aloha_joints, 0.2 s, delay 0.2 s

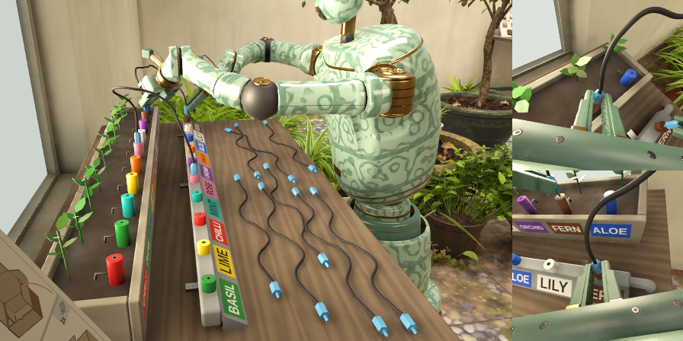R joints 116 67 -97 128 69 -60 71, 602 -223 82, 72 28 -64, 36 -93 -2, 13. L joints 108 4 -76 64 89 -61 28, 730 -112 130, 50 -59 -64, -76 -65 0, 13. Torso joints 137. Base. Camera 647 1224 437, -17 -91 -37, -98 18 1
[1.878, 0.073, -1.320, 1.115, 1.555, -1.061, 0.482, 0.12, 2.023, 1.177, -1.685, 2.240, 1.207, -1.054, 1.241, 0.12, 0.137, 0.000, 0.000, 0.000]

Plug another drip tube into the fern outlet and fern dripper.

[1.850, 0.065, -1.328, 1.098, 1.537, -1.044, 0.464, 0.00, 1.989, 1.167, -1.695, 2.223, 1.182, -1.037, 1.239, 0.00, 0.136, 0.000, 0.000, 0.000]
